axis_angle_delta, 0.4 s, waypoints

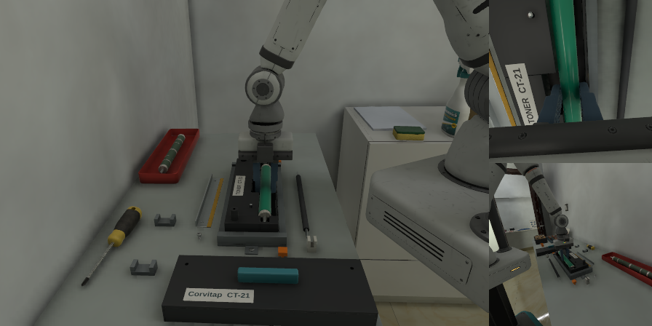R 294 358 41, 0 0 -100, -46 -89 0, 23. Base. Camera -323 661 422, 84 -35 -43, -39 -92 -2

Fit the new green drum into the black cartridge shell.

position: 0.0 0.0 -1.0; rotation: 0.22 0.57 -0.79 0.3; gripper: 1.7
